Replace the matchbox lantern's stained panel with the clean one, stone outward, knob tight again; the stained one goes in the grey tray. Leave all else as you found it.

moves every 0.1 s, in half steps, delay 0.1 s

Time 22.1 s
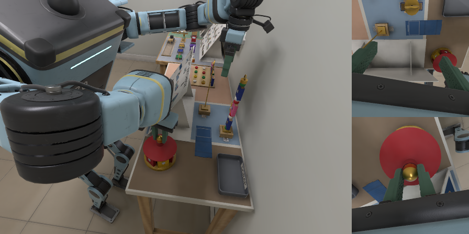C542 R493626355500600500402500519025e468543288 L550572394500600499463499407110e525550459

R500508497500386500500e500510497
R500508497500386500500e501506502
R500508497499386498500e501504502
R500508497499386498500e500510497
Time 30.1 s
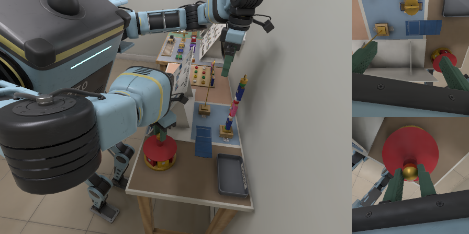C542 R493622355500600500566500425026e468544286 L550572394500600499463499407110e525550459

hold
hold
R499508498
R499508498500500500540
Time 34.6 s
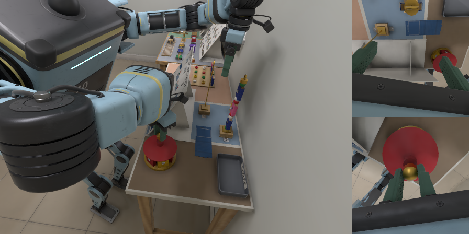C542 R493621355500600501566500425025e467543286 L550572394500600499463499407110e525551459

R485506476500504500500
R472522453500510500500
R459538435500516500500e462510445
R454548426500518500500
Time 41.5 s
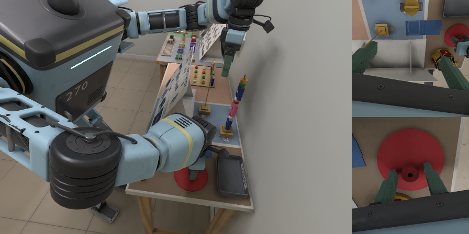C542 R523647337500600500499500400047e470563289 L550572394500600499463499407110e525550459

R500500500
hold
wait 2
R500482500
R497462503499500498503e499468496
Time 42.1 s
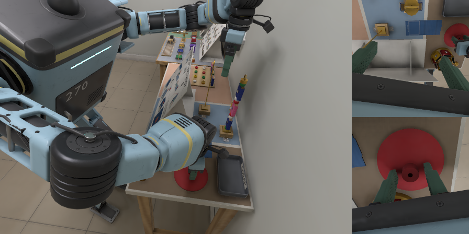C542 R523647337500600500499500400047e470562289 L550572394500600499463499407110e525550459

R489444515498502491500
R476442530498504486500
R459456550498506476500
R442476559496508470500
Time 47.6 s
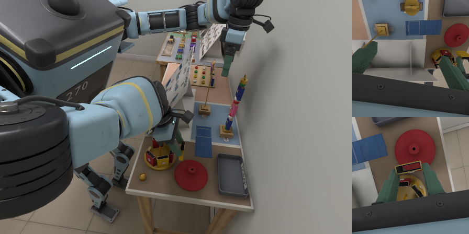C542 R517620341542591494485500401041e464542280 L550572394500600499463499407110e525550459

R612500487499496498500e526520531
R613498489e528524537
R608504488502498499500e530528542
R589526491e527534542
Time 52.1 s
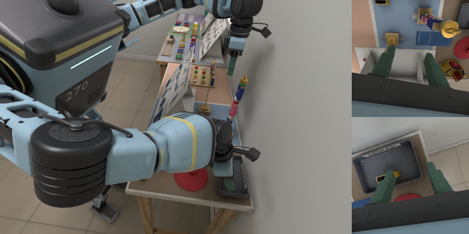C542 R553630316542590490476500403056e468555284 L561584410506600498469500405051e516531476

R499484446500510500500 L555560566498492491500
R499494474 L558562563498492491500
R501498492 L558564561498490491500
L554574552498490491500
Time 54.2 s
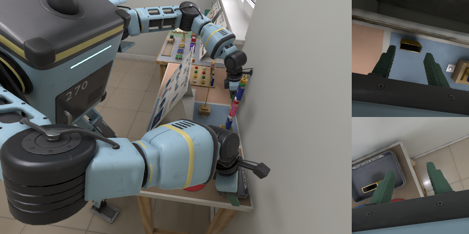C542 R553628309541590488472500404056e466554281 L581638430521598497488500401051e518556481

L500532500
L499526498
L500516500
hold
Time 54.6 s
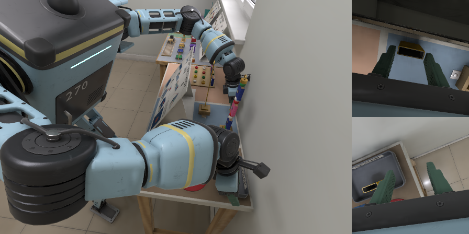C542 R553628309541590488472500404056e466553281 L581644430521598497489500401051e519559480

hold
L498500501500500500490
hold
L500500500
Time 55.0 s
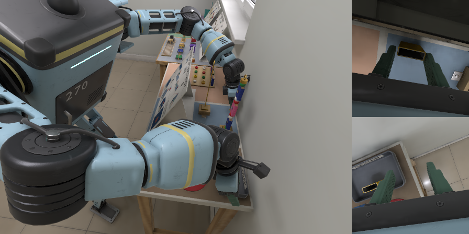C542 R553628309541590488472500404056e466553281 L581644430521598497489500401042e519559480

hold
hold
hold
L500484500e502486499
L500470500
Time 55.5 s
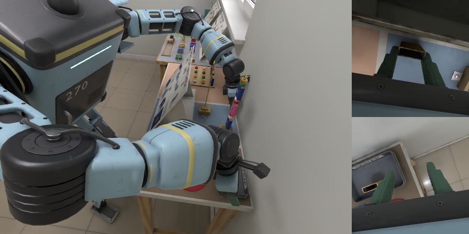C542 R553628309541590488472500404056e466554281 L581644430521598497489500401041e519558480

L500464500
L500470500
L500480500
hold
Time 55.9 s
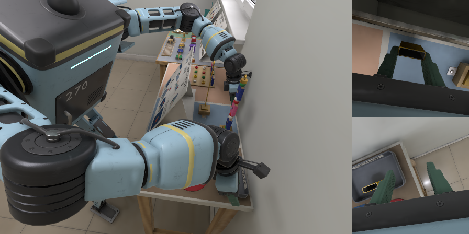C542 R553628309541590488472500404056e466554281 L582637430522598497488500401041e518555482

hold
hold
L500480500
L500454500
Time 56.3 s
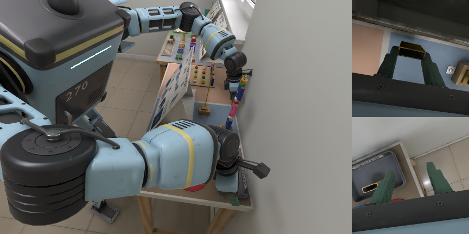C542 R553628309541590488472500404056e466554281 L581635430521598497489500401041e518554482

L500426500
L497408500e490462513
L498398501e491458511
L497398500e490458506
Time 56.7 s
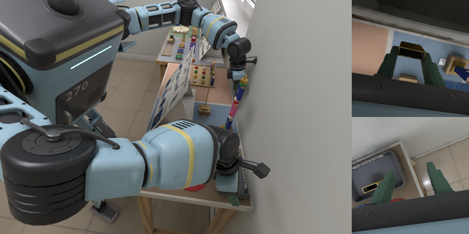C542 R553628309541590488472500404056e466554281 L581616430522598497488500401041e516547485

L484402487
L468414472
L452440452
L436472433500502500500
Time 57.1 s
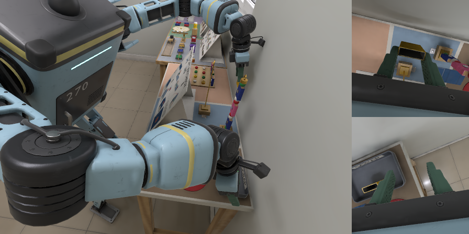C542 R553628309541590488472500404056e466554281 L575598424522598497488500401041e514540486

L432490424e508480475
L432498421500502500500e511480467
L434502417e514478457
L436504418500504500500
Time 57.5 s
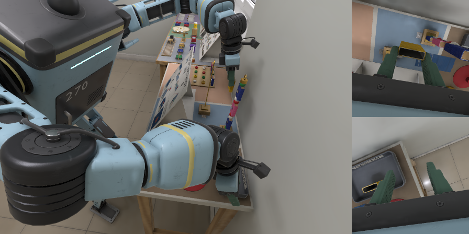C542 R553628309541590488472500404056e466554281 L560597407522597497487500401041e516535479

L436504418
L436506418
L438506416498502501500e514486436
L438506416498504501500e511480429
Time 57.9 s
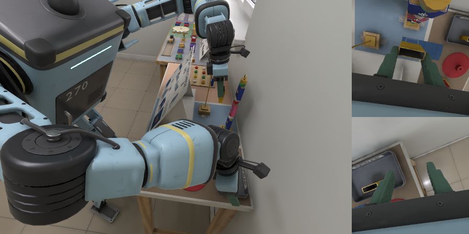C542 R553628309541590488472500404056e466554281 L546598389522598497485500401041e520533466

L438504416
L438504416500502500500
L435506419500502500500
L430506423500504500500
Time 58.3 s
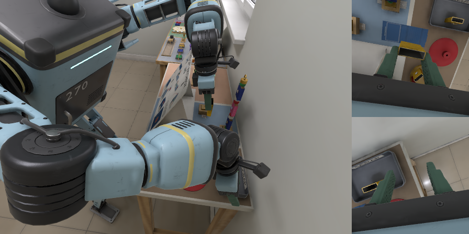C542 R553628309541590488472500404056e466554281 L532599371522597497483500401042e522530448

L424510434e494490427
L417514444498502501500e489488431
L409516459498502501500
L402518470500504500500
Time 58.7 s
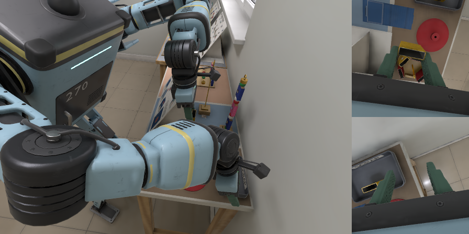C542 R553628309541590488472500404056e466554281 L514602358522598496481500402042e520528433

L401522478500504500500
L401526484
L407540494498502501500e484506443
L418556501500504500500e486512446
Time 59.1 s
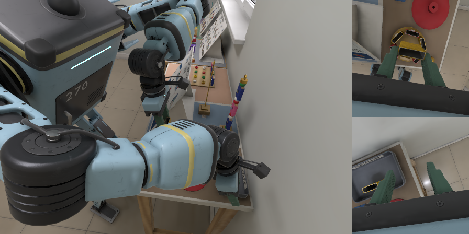C542 R553628309541590488472500404056e466554281 L493608355522597496479500402042e517529420

L435572510500504500500e491528452
L452580517
L467568517498502501500
L479546512
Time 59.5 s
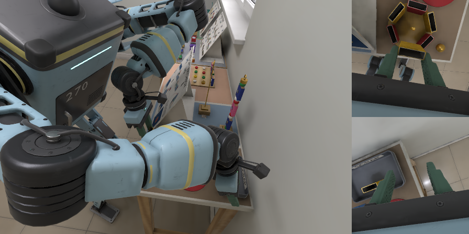C542 R553628309541590488472500404056e466554281 L481624358522597495477500403042e516536412

L491524508
hold
hold
hold
L499522498
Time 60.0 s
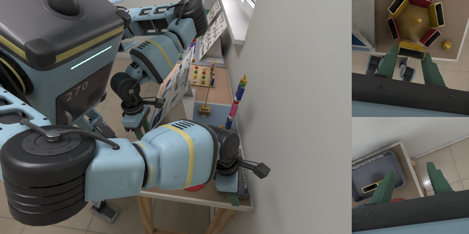C542 R553628309541590488472500404056e466554281 L480627359521598495477500403042e516538411

L500544497
L500548500e496524483
L500540500e494518484
L500530500e497520490
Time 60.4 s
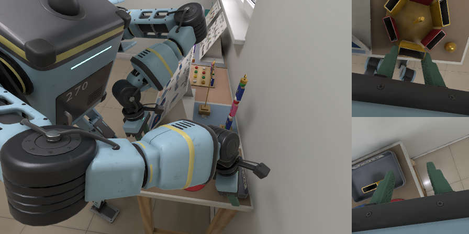C542 R553628309541590488472500404056e466553281 L480635358522597495477500403042e516543408

L500524500500502500500e502520496
L502520499
L500518500
L500506500
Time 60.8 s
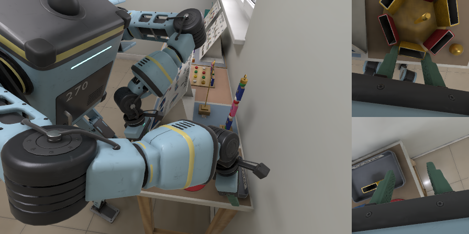C542 R553629309541590488472500404056e466554281 L480641358522598495476500403041e516547407

L500504500
hold
hold
L500500500500500500510
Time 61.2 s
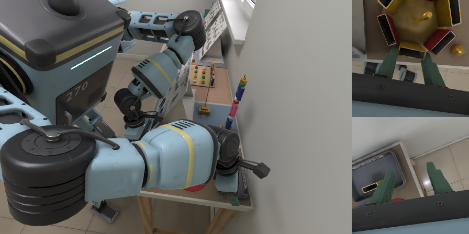C542 R553628309541590488472500404056e466554281 L480641358522597495476500403041e516548407

hold
hold
hold
L500496500
L500480500
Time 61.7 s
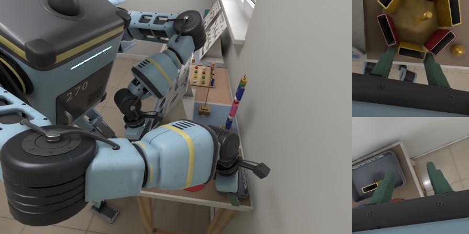C542 R553628309541590488472500404056e466554281 L480641358522597495476500403051e516547407

L500456500
L504430499
L513412497e497436528
L545420494
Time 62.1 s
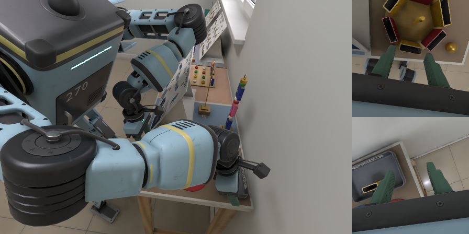C542 R553628309541590488472500404056e466554281 L481630358522597495476500403051e516538411

L576434491
L595446489500498500500
L600452489
L602452488e509482545
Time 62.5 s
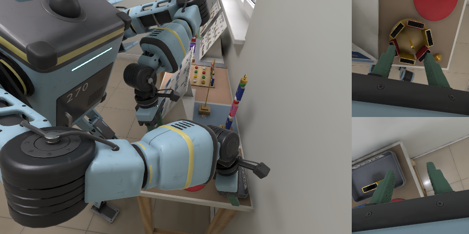C542 R553628309541590488472500404056e466554281 L497616356522597494477500403051e519532424

R498500501500500500495 L600450492
R489504512499498506500 L593448506
R472518526500494513500 L586446528
R456516544501488520500 L565440555
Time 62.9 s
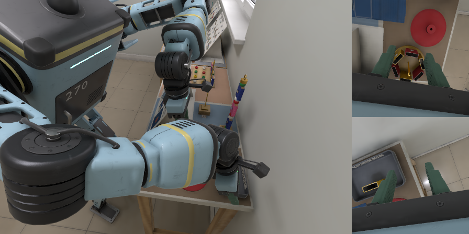C542 R551629311538592489473499404051e466554282 L519604356521598494477500403051e520529434

R439520558502484527500 L540442579e495470588
R428526570504482530500 L524444592502500499500
R427526572506480532500 L514446595
R430526569507480533500 L511448595
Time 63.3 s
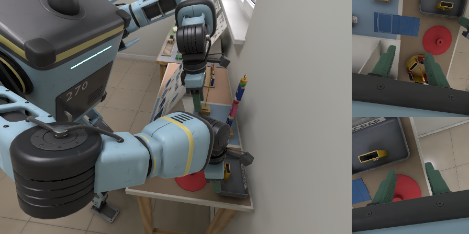C542 R537634324521598494486497401051e468555284 L527592374522597494477500403051e519524455

R436524564507482530500 L510452590
R449518548505486522500 L508464572
R466510531504490515500e507502512 L506476547e483496545
R485506513 L502488522e490494522
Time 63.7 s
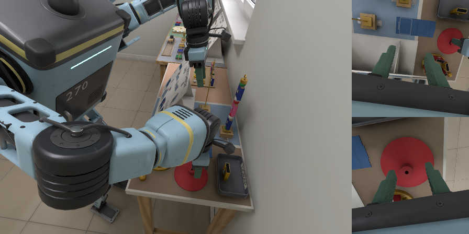C542 R525638336502600499498499400051e470557287 L529582391522597494476500403051e514523472

R497502503
L500500500
hold
R501502502
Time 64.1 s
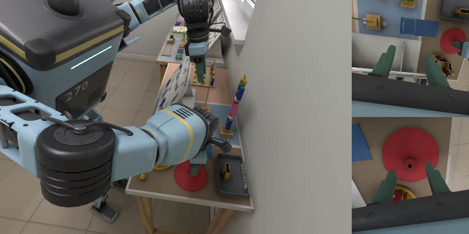C542 R523639337500600500499500400051e470557288 L529581393522597495477500403051e514523473

R501518502
R501536502
R500542500
R500536500
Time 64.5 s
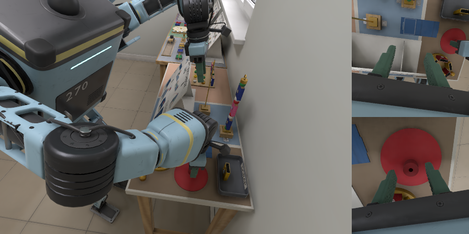C542 R524645337500600500499500400051e471561289 L529581393522597495477500403051e514523473

R500520500
hold
hold
R500500500500500500460
R500500500500500500460
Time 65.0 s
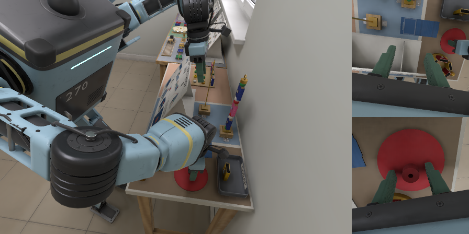C542 R524648337500600500499500400051e471563289 L529581393522597495477500403051e514523473

R500500500500500500460
R500500500500500500470
hold
hold
R500480500
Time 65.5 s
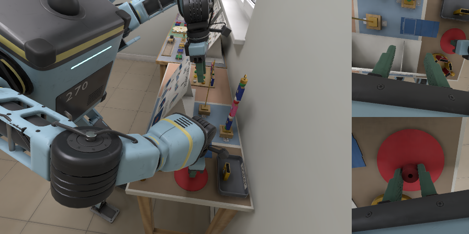C542 R524648337500600500499500400027e471563289 L529581393522597495477500403051e514523473

R500460500500506500500
R500442500500534500500 L500500500
R496436501501564502500
R494440505501582502500
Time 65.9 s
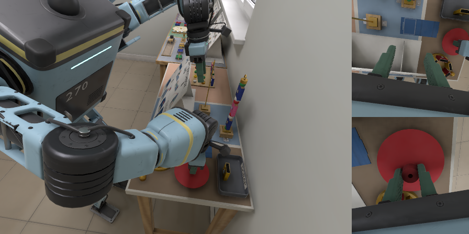C542 R524638337500600500482500402027e470556287 L529581393522597495477500403051e514523473

R488450507500592500500e496458498
R483462511500596500500
R482468513501598502500
R481472511501598502500
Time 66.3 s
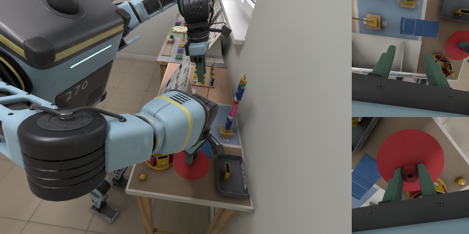C542 R521628339501600500423500436027e469549286 L529581393522597495477500403051e514523472

R482470510500598500500e496466501
R481470511501598502500
R480470514501598502500
R482472513501596502500
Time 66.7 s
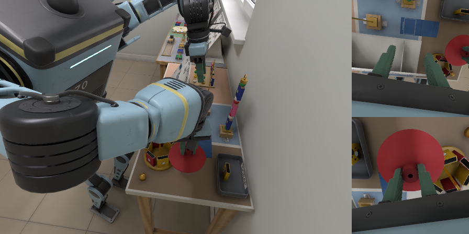C542 R516622341500600500400500505027e467542286 L529581393522597495477500403051e514523472

R483474511500588500500
R488480507500568500500e494474502
R491486505500546500500e498478507
R495492504500524500500
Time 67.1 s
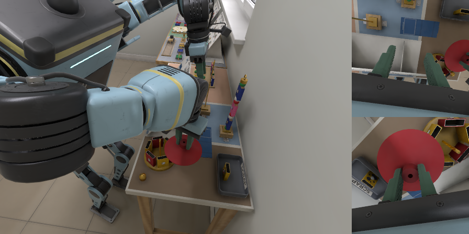C542 R513617343500600500420500559027e466537287 L529582393522597495477500403051e514523472

R498498501
R500500500
hold
R498500501
R482500510
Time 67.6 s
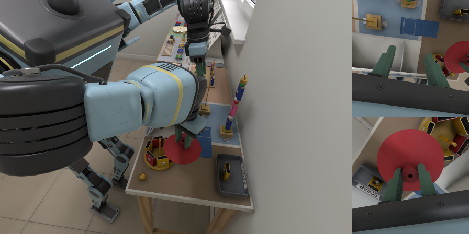C542 R513616343500600500424500564027e466536287 L529581393522597495477500403051e514523472

R463500521
R441498536
R428500545
R430504541
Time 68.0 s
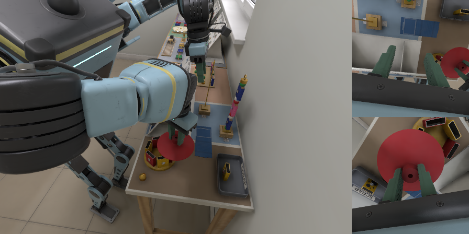C542 R503616349501600500423501564027e466534287 L529581393522597495477500403051e514523472

R443506532e502486512
R469512518
R490518506
R498518501
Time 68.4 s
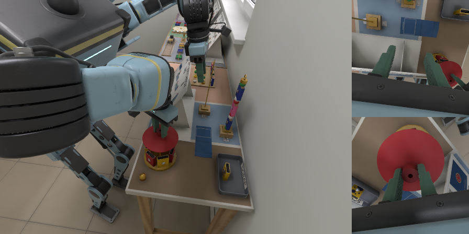C542 R493618355501600500423501564027e466533289 L529581393522597495477500403051e514523472

R500514500
R500508500500502500500
hold
hold
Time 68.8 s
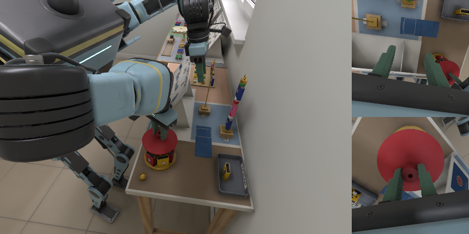C542 R493620355500600500424500565027e467534289 L529581393522597495477500403051e514523472

R502516499
R502532499
R500540500
R500538500
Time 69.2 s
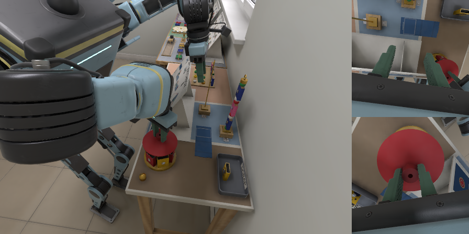C542 R493625355500600500424500565027e468537290 L529581393522597495477500403051e514523472

R500532500
R500522500500500500519
R500510500
R500504500
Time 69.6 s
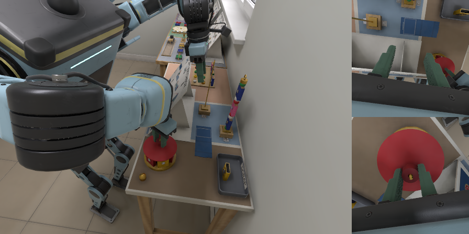C542 R493631355500600500424500565041e469540290 L529581393522597495477500403051e514523472

hold
hold
hold
R500478500
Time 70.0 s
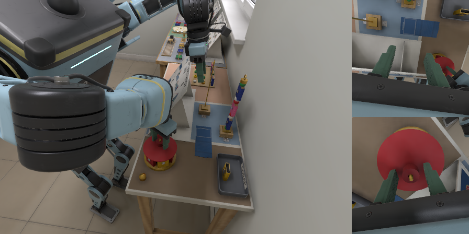C542 R493631355500600500424500565046e469541290 L529581393522597495477500403051e514523472

R499458498500494500500
R491460486500462500500e484472487
R484474474500428500500
R480490467500406500500
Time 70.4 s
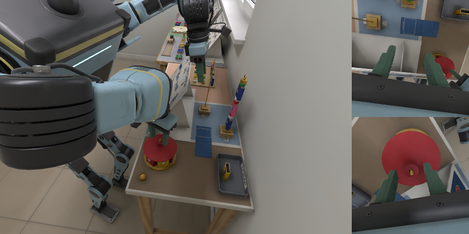C542 R491624352500600500409500541046e466536287 L529581393522597495477500403051e514523472

R479504463500398500500
R478510461499394498500e477508467
R478508464499394498500e476500468
R478508464498394501500e476502468
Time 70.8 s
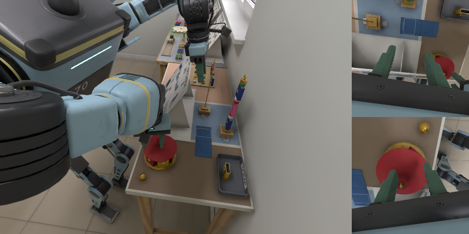C542 R487625344501600500406501465046e461537278 L529582393522597495477500403051e514523473

R478508464498392501500
R476510462500394500500
R476510462500394500500e470504468
R479516465497394500500e478506477
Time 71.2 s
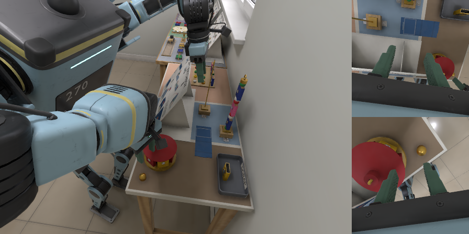C542 R482627336500600501460501408046e455539271 L529582393522597495477500403051e514523473

R484528472499394498500e483512480
R490552482500402500500
R496568493500414500500
R499562498498436501500
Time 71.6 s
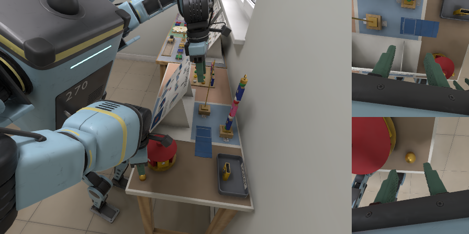C542 R479637332500600501532501405046e454545269 L529581393522597495477500403051e514523473

R500540500499460498500
R500518500499480498500
hold
R500500500
